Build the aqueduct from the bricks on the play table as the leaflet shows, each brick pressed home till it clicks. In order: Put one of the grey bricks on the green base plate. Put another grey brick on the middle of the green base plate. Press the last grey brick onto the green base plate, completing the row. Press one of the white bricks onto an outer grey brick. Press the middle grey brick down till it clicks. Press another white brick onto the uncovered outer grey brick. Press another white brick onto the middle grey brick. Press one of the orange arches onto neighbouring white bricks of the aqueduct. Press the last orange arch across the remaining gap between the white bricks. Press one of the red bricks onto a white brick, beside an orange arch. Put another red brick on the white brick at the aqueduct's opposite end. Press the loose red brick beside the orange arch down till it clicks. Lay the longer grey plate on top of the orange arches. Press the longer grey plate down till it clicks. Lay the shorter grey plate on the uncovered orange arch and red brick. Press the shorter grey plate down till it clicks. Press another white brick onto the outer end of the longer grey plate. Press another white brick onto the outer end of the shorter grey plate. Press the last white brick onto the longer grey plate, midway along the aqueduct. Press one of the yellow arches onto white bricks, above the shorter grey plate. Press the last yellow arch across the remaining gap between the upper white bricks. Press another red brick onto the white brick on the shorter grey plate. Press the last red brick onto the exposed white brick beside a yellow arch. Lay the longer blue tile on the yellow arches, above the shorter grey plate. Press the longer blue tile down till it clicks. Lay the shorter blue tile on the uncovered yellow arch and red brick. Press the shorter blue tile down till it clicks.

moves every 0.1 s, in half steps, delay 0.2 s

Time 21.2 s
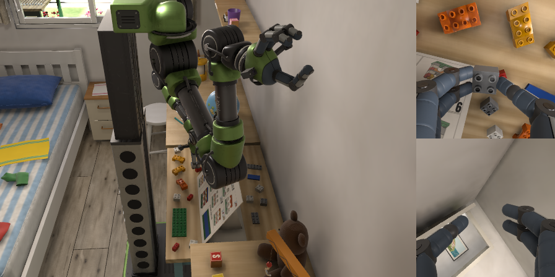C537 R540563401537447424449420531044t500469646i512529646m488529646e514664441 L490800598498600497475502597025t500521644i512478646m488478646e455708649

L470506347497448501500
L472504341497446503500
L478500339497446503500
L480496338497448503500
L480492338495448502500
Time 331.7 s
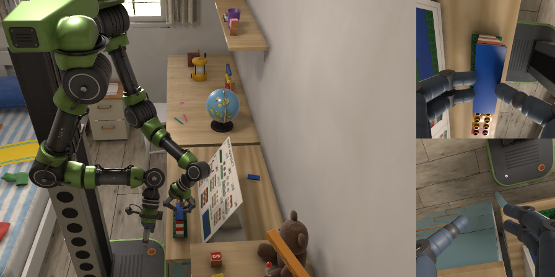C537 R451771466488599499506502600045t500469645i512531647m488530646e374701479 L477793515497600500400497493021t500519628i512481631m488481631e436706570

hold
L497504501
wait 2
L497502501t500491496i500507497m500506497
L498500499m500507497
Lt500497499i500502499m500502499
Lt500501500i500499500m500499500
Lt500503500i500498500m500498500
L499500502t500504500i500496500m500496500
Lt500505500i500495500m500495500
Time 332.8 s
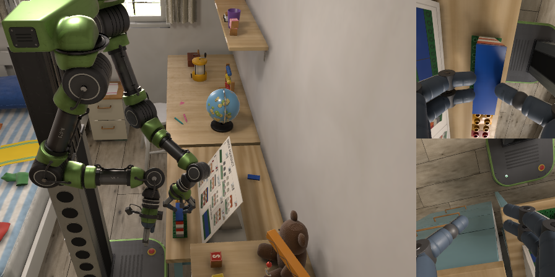C537 R451772466488599499506502600045t500469645i512531647m488530646e374701479 L477794515497600500400497493021t500519628i512481631m488481631e436706569

Lt500505501i500495500m500495500
hold
Lt500503501
hold
L497498501
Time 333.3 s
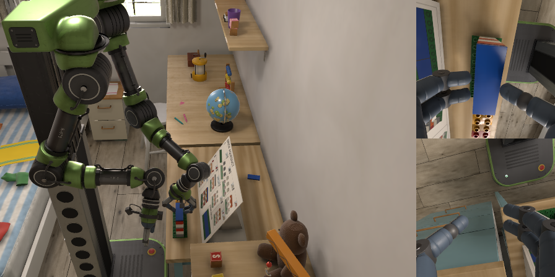C537 R451771466488599499506502600045t500469645i512531647m488530646e374701479 L477794515497600500400497493034t500526629i512475631m488475631e436706569

L497490501
L497482501501500498500t500496500i500505500m500505500
L497482501500502496500t500488500i500512500m500512500
L495486502501502492500t500488500i500512500m500512500
Lt500493500i500505500m500505500
Lt500495498i500505498m500505498
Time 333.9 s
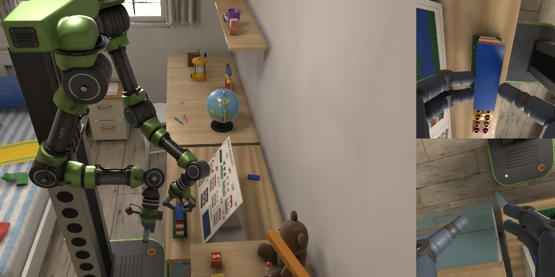C537 R451772466488599499506502600045t500469645i512531647m488530646e374701479 L477792515498600500400498494022t500520630i512481631m488481631e435707570

Lt500497500i500504500m500504500
Lt500496498i500504498m500504498
L499502502t500491495i500507497m500507497
L499504502t500499499i500501499m500501499
L499508502t500496499i500503499m500503499
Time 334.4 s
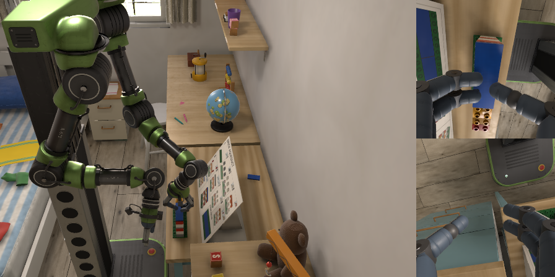C537 R451771466488599499506502600045t500469645i512531647m488530646e374701479 L476791515500600500400500494007t500512628i512489630m488488630e434707571

L497510501t500504504i500498502m500498502
L498516499
L498520499
L499524502
L498528504
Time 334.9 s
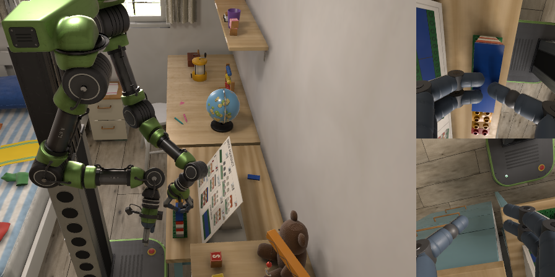C537 R451771466488599499506502600045t500469645i512531647m488530646e374701479 L476793515500600500400500494004t500511629i512490630m488490630e434707571

L498532504
L498536504t500503503
Lt500500502i500501501m500501501
Lt500499501i500502500m500502500
L498528505t500497500i500503500m500503500
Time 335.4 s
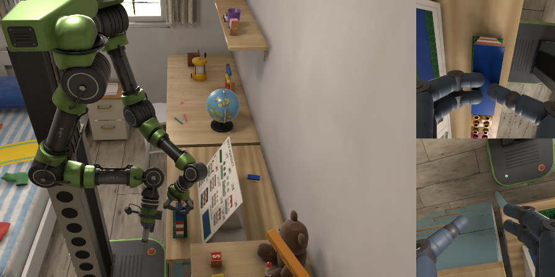C537 R450771466488599499506502600045t500469645i512531647m488530646e374700479 L476795515501600500400501494003t500510626i512490628m488490628e435706570

hold
hold
Lt500502503
R504490495495500496500 L491510505t500503504i500498504m500498504
R515472487486500487500 L490488507
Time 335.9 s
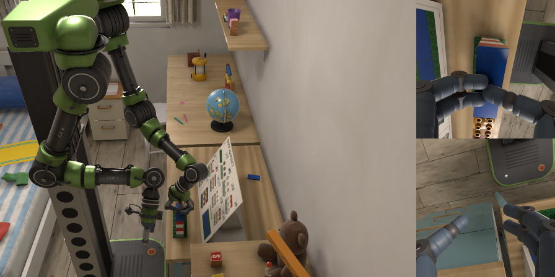C537 R451772466488599499506502600045t500469645i512531647m488530646e374701479 L477795515501600500400501494000t500506623i512494625m488494625e436706569

R529448473477498479500 L493464506t500505504i500496504m500496504
R543424462470496474500 L497444507500498500500t500511504i500490503m500490503
R553408453469494471500 L518424508496488498500t500517503i500484502m500484502
R560396448468494473500 L544414519493476497500t500517502i500483501m500483501
R564392445470494474500 L570406529490462493500t500512501
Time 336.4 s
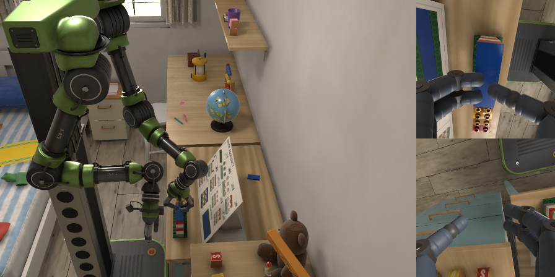C537 R456763461499599486505514599045t500469645i512531647m488530646e373700476 L477790515501600500400501493009t500513628i512488630m488488630e433707571

R566388444470494474500 L591402536488452493500
R564394445470492474500 L600402540487448490500
R557404451469490476500 L604402541488446488500
R544422458471488476500 L604402541487446485500
R533440469473490477500 L602402541488446484500
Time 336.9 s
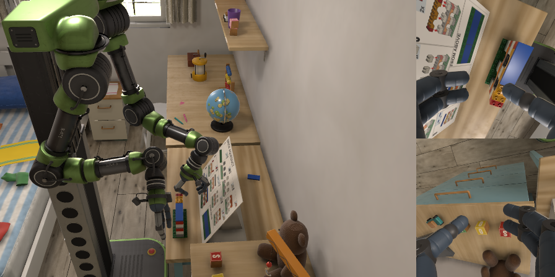C537 R470741449518593467505533594045t500469645i512531647m488530646e374701478 L493771521506600493406504465038t500528629i512473630m488473630e433709577

R520460480479492482500 L597406538488448482500
R509476489 L588416534489454480500
L572430530492462479500
R500496500 L556446522494472480500
L537462516496480485500
